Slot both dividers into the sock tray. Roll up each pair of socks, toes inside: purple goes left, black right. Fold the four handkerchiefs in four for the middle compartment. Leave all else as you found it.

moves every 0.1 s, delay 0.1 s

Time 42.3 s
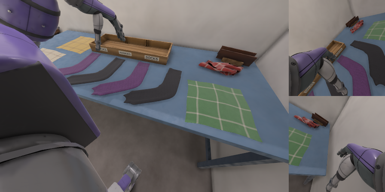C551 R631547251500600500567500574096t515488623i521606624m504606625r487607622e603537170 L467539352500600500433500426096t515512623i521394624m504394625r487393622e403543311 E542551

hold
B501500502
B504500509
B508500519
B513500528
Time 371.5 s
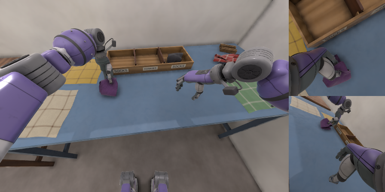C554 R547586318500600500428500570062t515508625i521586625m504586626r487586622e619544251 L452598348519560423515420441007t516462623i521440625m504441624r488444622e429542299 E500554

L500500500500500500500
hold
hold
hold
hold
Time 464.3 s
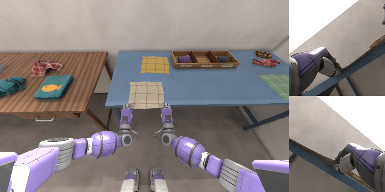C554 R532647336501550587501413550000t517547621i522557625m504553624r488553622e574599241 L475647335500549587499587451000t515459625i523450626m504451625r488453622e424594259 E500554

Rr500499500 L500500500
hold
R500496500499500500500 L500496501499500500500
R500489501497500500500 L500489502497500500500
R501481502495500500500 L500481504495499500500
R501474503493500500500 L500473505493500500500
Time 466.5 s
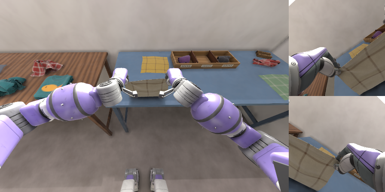C554 R532590346500591542501458591000t517547621i522557625m504553624r488552622e591581265 L475590346500591542499542409000t515459625i523450626m504450626r488453622e403563280 E500554

R499476505492500500500 L500476505491500500500e504484514
R500483504494500500500 L500483503494500500500e503488510
R500490502496500500500 L500490502496500500500
R500496501498500500500 L500496501
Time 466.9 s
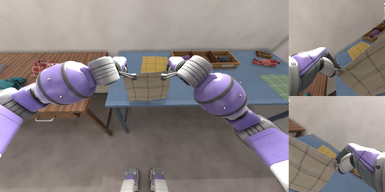C554 R532581347500595532500468595000t517547621i522557625m504553624r488552622e589577272 L475581347500595532499532405000t515459625i523450626m504450626r488453622e404557284 E500554

hold
hold
hold
hold
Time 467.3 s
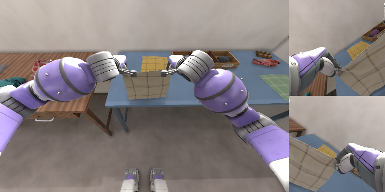C554 R532580347500595531500469595000t517547621i522557625m504553624r488552622e589577273 L475580347500595531499531405000t515459625i523450626m504450626r488453622e404557285 E500554

hold
L500500500
hold
hold
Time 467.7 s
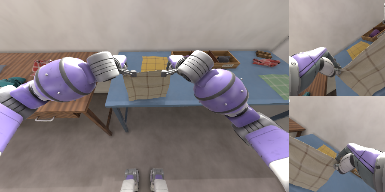C554 R532581347500595531500469595000t517547621i522557625m504553624r488552622e589577273 L475581347500595531499531405000t515459625i523450626m504450626r488453622e404557285 E500554

hold
hold
hold
hold
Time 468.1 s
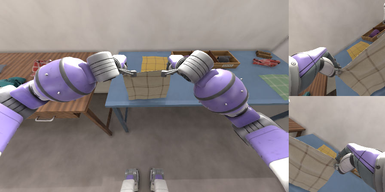C554 R532581347500595531500469595000t517547621i522557625m504553624r488552622e589577273 L475580348500595531499531405000t515459625i523450626m504450626r488453622e404557285 E500554

hold
hold
hold
hold
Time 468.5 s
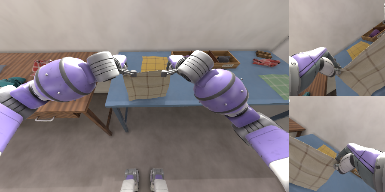C554 R532581347500595531500469595000t517547621i522557625m504553624r488552622e589577273 L475580348500595531499531405000t515459625i523450626m504450626r488453622e404557285 E500554

hold
hold
hold
hold
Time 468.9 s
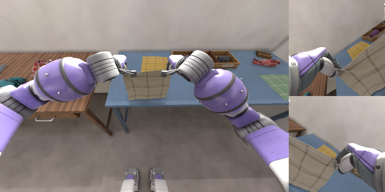C554 R532581347500595531500469595000t517547621i522557625m504553624r488552622e589577273 L475580348500595531499531405000t515459625i523450626m504450626r488453622e404557285 E500554

R500496502 L500496503
R500494505501501500500 L500494506501500499500
R501502511503501500500 L500503512504500499500
R500514515505500500500 L500514516506500500500
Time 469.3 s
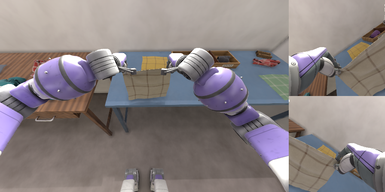C554 R532580350500594533501467594000t517547621i522557625m504553624r488552622e588577274 L475580351501594533500533406000t515459625i523450626m504450626r488453622e404557285 E500554

R500520517506500500500e501505493 L500520517505500500500
R500521517505500500500 L500521517504500500500
R501520518504500500500 L500520517504500500500
R500520518504500500500 L500520517504500500500
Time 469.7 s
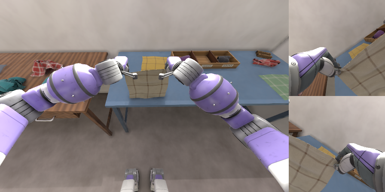C554 R532589358500592539501461592000t517547621i522557625m504553624r488552622e587579271 L475589358500592539500539408000t515459625i523450626m504450626r488453622e406562284 E500554

R500521517504500500500 L500520517504500500500
R500521517503500500500 L500521517504500500500
R500519518503500500500 L500520518504500500500e507506501
R500520517504500500500 L500520518503500500500
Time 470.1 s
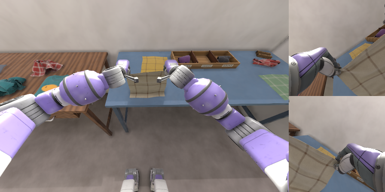C554 R532597365501590543501457590000t517547621i522557625m504553624r488552622e585582271 L475597365500590544499544410000t515459625i523450626m504450626r488453622e408565283 E500554

R500520517504500500500 L500519517503500500500
R500521517503500500500 L500520517504500500500
R500519517504500500500 L500520517504500500500
R501520518504500500500 L499521517503500499500
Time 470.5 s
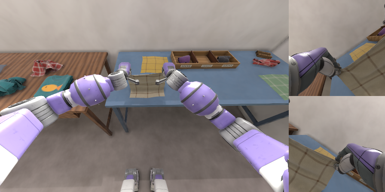C554 R532606374501587549501451587000t517547621i522557625m504553624r488552622e580585271 L475606374500587549499549413000t515459625i523450626m504450626r488453622e414569284 E500554

R500519517503500500500 L500519517503500500500
R500516515503500500500 L500516515503499500500
R501513511503500500500 L500513511503500500500
R500509507 L500509507e505501502
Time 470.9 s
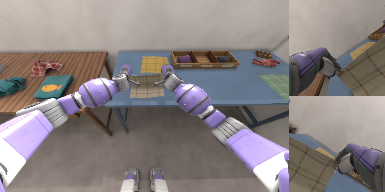C554 R532614380501585552501448585000t517547621i522557625m504553624r488552622e575586272 L475614381501585552500552415000t515459625i523450626m504450626r488453622e419573284 E500554

L499504504501500500500
R500501501
hold
hold
hold
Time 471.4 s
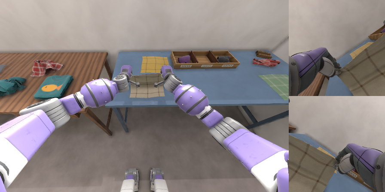C554 R532615381501585553501447585000t517547621i522557625m504553624r488552622e574587272 L475615382501585553500553415000t515459625i523450626m504450626r488453622e420573285 E500554

hold
R501503497502500500500 L501504496501500500500
R501507493503500501500 L502508491503500500500
R501511490504500501500e503507488 L502512486504500500500
R502514488505500500500e502509485 L502514484505500500500
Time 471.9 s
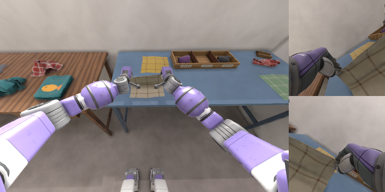C554 R532617379500583555501445583000t517547621i522557625m504553624r488552622e575589269 L475617379501583555500555417000t515459625i523450626m504450626r488453622e419576282 E500554

R502516486505500500500e499512482 L502516483505500500500
R501517487505500500500e496512481 L502517483505500500500
R501517488504500500500e494511482 L502517484504500500500
R501518488503500500500 L502519485504500500500
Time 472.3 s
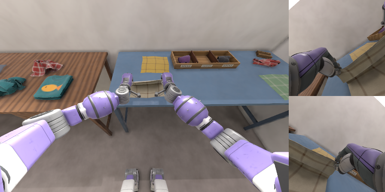C554 R533624374500579561501439579000t517547621i522557625m504553624r488552622e573593261 L476624372501579561500561421000t515459625i523450626m504450625r488453622e419581276 E500554

R502519489504500500500 L502520486504500500500
R502520490504500500500 L502520487503500500500
R501521491504499500500 L501521488503499500500
R501521492503499500500 L500521490503498500500e508508494
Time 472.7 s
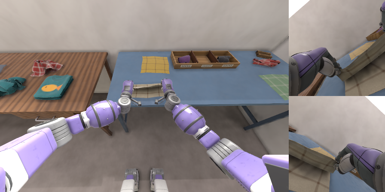C554 R534632370500576565501435576000t517547621i522557625m504553624r488552622e569598254 L477632366501576565500565424000t515459625i523450626m504450625r488453622e422586271 E500554

R500521493502499500500 L500521491502498500500
R500518495502498500500 L500518494502498500500
R500515496502498500500 L500515495
R500511497 L501510497501499500500
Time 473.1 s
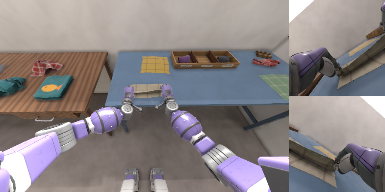C554 R534640367498573568499432573000t517547621i522557625m504553624r488552622e565600251 L477641363499574568502568426000t515459625i523450626m504450625r488453622e425589269 E500554

R500505499 L500505499
L500502499
hold
hold
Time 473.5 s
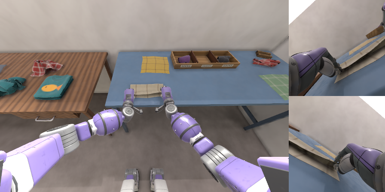C554 R534643366498573568498432573000t517547621i522557625m504553624r488552622e565600251 L477643362498573568503568427000t515459625i523450626m504450625r488453622e426590269 E500554

hold
R500499500
R500499499t500508496 L499499500t502482493i497511496m501505498r500499500
R500498499500499500500t500504499i499493498m500499500r500502500 L499498499t501494497i498501499m500498499r500493500
R500498498t499494502i499498500m500504501r500506500 L500498498500500501500t500498499i498499499r500495500
R501498498t498486503i499504500m500509501r500509500 L500498498t500505500i499491500m500492500r500492500
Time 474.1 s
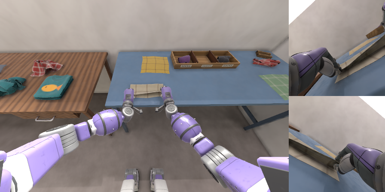C554 R534642366497573568498432573000t517546621i522557625m504553624r488552622e565600251 L477642362498573568502568427000t515459625i522450625m504450625r488451622e426590269 E500554

R501498498t499488503i499502500m500506501r500506500 L499498498t501500500i499494500m500496501r500498500
R500497498t499487502i500508501m500508501r500508500 L499498498t502506500i500489498m500493501r500494500
R500497496t500495500i500503500m500502500r500503500 L500498496t501502500i500496500m500498500r500497500
R500495488t500493500i500507500m500506500r500507500 L500495488t500507500i500494501m500494500r500492500
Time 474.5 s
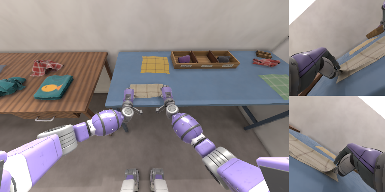C554 R534641365497573568498432573016t515531625i521562626m504562625r488563622e566600249 L477641361498573568502568427007t515464625i521441625m504442626r488443622e425590268 E500554

R500493480t500499500i500501500m500501500r500501500 L500492480t500503500i500499501m500497500r500496500
R499490478499499499500t500494500i500506500m500506500r500506500 L499491476t500507500i500494500m500493500r500492500
R498489481497498499500t500498500i500502500m500502500r500502500 L498492477t500501500i500499500m500499500r500499500e486498490
R497490490495496499500t500493500i500507500m500507500r500507500 L497494483501501500500t500506500i500494500m500494500r500495500
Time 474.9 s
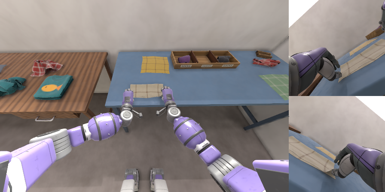C554 R534637357497574567497433574025t515527625i521567625m504567625r488568622e571600242 L476638352498573568502568427018t515470625i521437626m504436626r488435622e419590263 E500554

R495491498493493499500t500498500i500502500m500502500r500502500 L497496489t500502500i500499500m500499500r500499500
R495490501491492498500t500494500i500506500m500506500r500506500 L497496491501501500500t500506500i500494500m500494500r500494500
R495489502491492498500t500498500i500501500m500502500r500501500 L496495491t500501500i500499500m500499500r500499500
R494490502491493499500t500493500i500506500m500507500r500506500 L495496491t500504500i500496500m500496500r500496500
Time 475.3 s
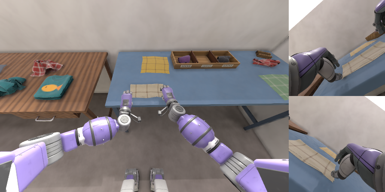C554 R531633355493581558488441580036t515522624i521572625m504572625r488573622e583594249 L475636347499572569501569428027t515474625i521432626m504432626r487432622e415589261 E500554

R494490502491493499500t500498500i500502500m500502500r500501500 L496496491501501500500t500501500i500499500m500499500r500499500
R495489502491492498500t500494500i500507500m500506500r500507500 L496495491t500503500i500497500m500497500r500497500
R495489502491492498500t500498500i500502500m500501500r500502500 L496496491501501500500i500499500m500499500r500499500
R494490503491493499500t500493500i500506500m500506500r500507500 L495496491501501500500t500502500i500498500m500498500r500498500
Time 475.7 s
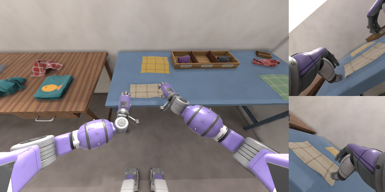C554 R529629356490588546477452585046t515516625i521578625m504578625r488578622e591585259 L473634343499571570500570429032t515476625i521430626m504430626r487429622e411588258 E500554

R493493504491493499500t500498500i500501500m500501500r500501500 L495496491501501500500
R491495505492491498500t501494500i500506500m500506500r500506500 L497497491t500501500
R489497507492489496500t501498500i500502500m500502500r500502500 L497498491502500500500t500501500
R487501509492488495500t500493500i500507500m500507500r500507500 L497498491503500500500
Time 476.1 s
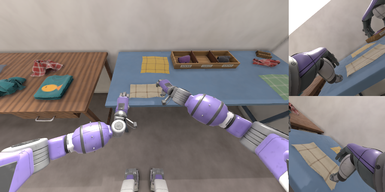C554 R525626357487593534465464586056t515511625i521582626m504582625r488583622e593576270 L471632339500570571499571430034t515478625i521428626m504428626r487428622e408587255 E500554

R486503511492487496500t500498500i500502500m500502500r500502500 L498499491t500501500i500499500m500499500r500499500
R485503511492487496500t500493500i500506500m500507500r500506500 L498499491502500500500e496498498
R485503512493488495500t500497500i500502500m500503500r500502500 L497499491503500500500
R484504512492488495500t500492500i500507500m500508500r500507500 L497499491503500500500
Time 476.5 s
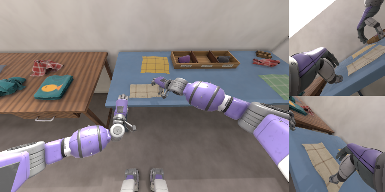C554 R519628361490597520446477581067t515506625i521588626m504588625r488588622e588566284 L470631335500568574499574432036t515479625i521427626m504427626r487427622e407587254 E500554

R485504510492488496500t500497500i500503500m500503500r500503500e479474530 L498500491502500500500
R486503510493488496500t500493500i500508500m500507500r500508499 L498500492502500500500
R488503510494489496500t500496500i500504500m500503500r500504499 L498499493
R489502508495492497500t500495500i500505500m500505500r500506500 L498499494501500500500
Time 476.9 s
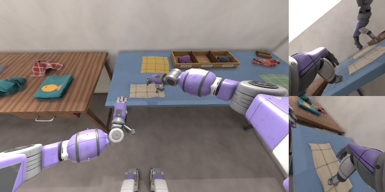C554 R513630366494599508431490572081t515499625i521595626m504595625r488595622e578557295 L469631331500565576499576435036t515479625i521427626m504427626r487427622e406587251 E500554

R492501505497494498500r500503500 L499500496501500500500
R496501502498497499500 L500500497
hold
hold
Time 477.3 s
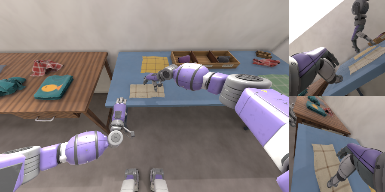C554 R510630368496600503426495567088t515495625i521598626m504598625r487599621e574557297 L469631330500564577499577436036t515479625i521427626m504427626r487427622e405587251 E500554

hold
R498505501500498500500t500499500i500501500m500501500r500501500
R495510503500496499500t500498500i500502500m500502500r500502500
R492516504499494499500
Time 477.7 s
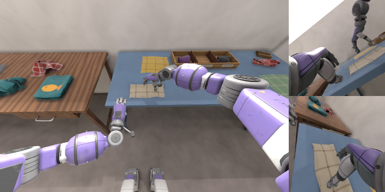C554 R509633368497600503424496565090t515494625i521600626m504599625r487600621e571558297 L469631330500564577499577436036t515479625i521427626m504427626r487427622e405587251 E500554

R491518506499493499500t500498500i500502500m500503500r500502500
R491521505499493498500
R491519506500493498500t500499500i500501500r500502500
R493516504500494499500t500499500r500501500
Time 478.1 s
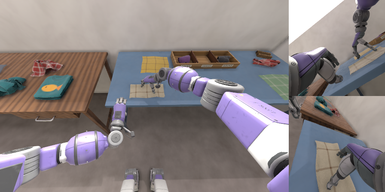C554 R506641370498600501417498556094t515492624i521602626m504602625r487602622e557564298 L469631330500564577499577436036t515479625i521427626m504427626r487427622e405587251 E500554

R496510502500496499500
R498505501
hold
hold
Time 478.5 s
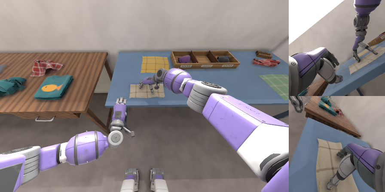C554 R504644371499600501415499553095t515492624i521602625m504602625r487603622e551565298 L469631330500564577499577436036t515479625i521427626m504427626r487427622e405587251 E500554

hold
hold
R500501501
R500502501
R500503500
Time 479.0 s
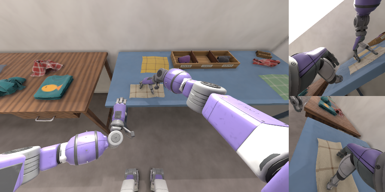C554 R504644371499600501415499553095t515492624i521602625m504602625r487603622e550565298 L469631330500564577499577436036t515479625i521427626m504427626r487427622e405587251 E500554

R500503500
R500503500
R500502500500502500500
R500503499500505500500
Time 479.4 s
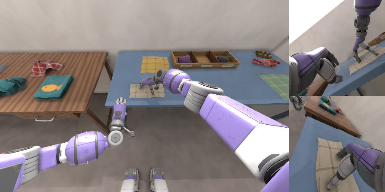C554 R504645371499600501416499554096t514491624i521602625m504602625r487603622e549566298 L469631330500564577499577436036t515479625i521427626m504427626r487427622e405587251 E500554

R501503500500508500500
R501503500499511500500t502501500
R500502499499513500500
R500502499500514500500
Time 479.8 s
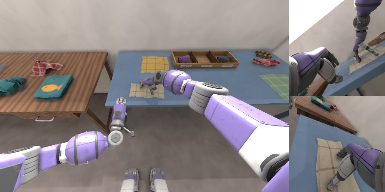C554 R504645371499600501425499566096t514491624i521602625m504603625r487603622e554565297 L469631330500564577499577436036t515479625i521427626m504427626r487427622e405587251 E500554

R501502500500514500500
R500502500500514500500t502501501
R500502499499514500500
R500502499499514500500
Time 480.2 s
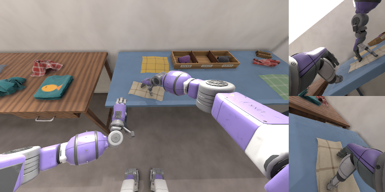C554 R504645371499600501438499579096t514491624i521602625m504603625r487603622e557564298 L469631330500564577499577436036t515479625i521427626m504427626r487427622e405587251 E500554

R500503499500514500500
R500502499500514500500t502501500
R500502499500514500500
R500503499500514500500m500499500
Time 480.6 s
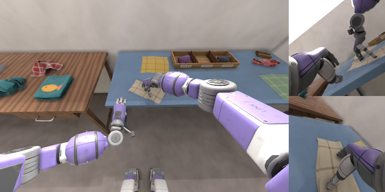C554 R504645371500600501458499591096t516492624i521602625m504603625r487603622e558564298 L469631330500564577499577436036t515479625i521427626m504427626r487427622e405587251 E500554

R499503499500514500500
R499502498500514500500
R500502498500514500500
R500503498500514500500
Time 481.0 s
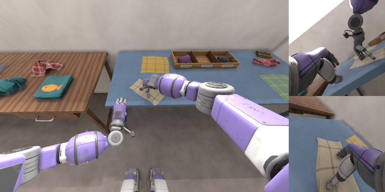C554 R504645371500600501478499597096t515491624i521602625m504603625r487603622e557566297 L469631330500564577499577436036t515479625i521427626m504427626r487427622e405587251 E500554

R500503499500514500500t501502500m500498501
R500502499500514500500
R500502498500514500500t501503500m499498501
R500503498500514500500t501503501
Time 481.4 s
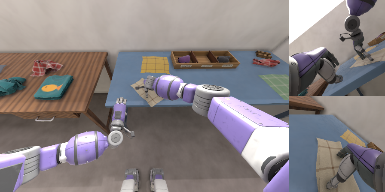C554 R504645370500600502497498600094t516493624i521602625m504602625r487603622e554568296 L469631330500564577499577436036t515479625i521427626m504427626r487427622e405587251 E500554

R500503498499514500500
R500503498499514500500
R500503497500514500500
R501503497500515500500
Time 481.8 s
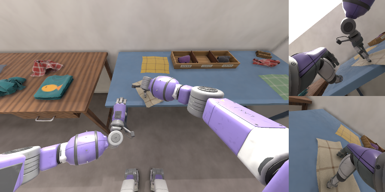C554 R503645370500600502515499599093t515494624i521602625m504602625r487603622e551569296 L469631330500564577499577436036t515479625i521427626m504427626r487427622e405587251 E500554

R500502497499515500500
R500502497499514500500
R500503497500514500500
R501503497500514500500t501501500
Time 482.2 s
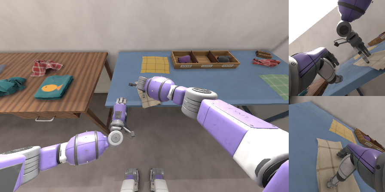C554 R504645369500600501538499593092t515495624i521602625m504602626r487603622e545570295 L469631330500564577499577436036t515479625i521427626m504427626r487427622e405587251 E500554

R500502497499514500500m500499500
R500502497499513500500
R500503498500510500500
R500502498500508500500
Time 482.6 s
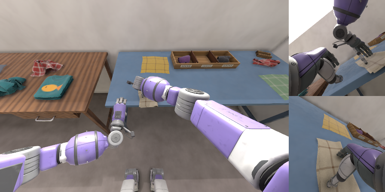C554 R503645368500600501554499584092t516495624i521602625m504602625r487603622e539570294 L469631330500564577499577436036t515479625i521427626m504427626r487427622e405587251 E500554

R501502498499505500500
hold
R500502499500501500500
hold
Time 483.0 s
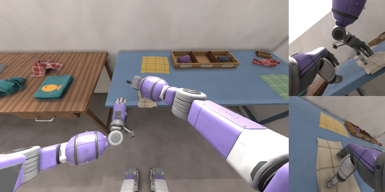C554 R504645368500600501558499582092t516496624i521602625m504602625r487603622e537570294 L469631330500564577499577436036t515479625i521427626m504427626r487427622e405587251 E500554

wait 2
R500503498
R500503497
R500502495
R500503495
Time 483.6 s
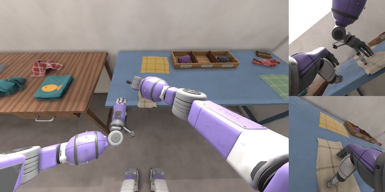C554 R504645367500600501558499582091t516496624i521602625m504602625r487603622e538570294 L469631330500564577499577436036t515479625i521427626m504427626r487427622e405587251 E500554

R501503496
Rt499500500
hold
hold
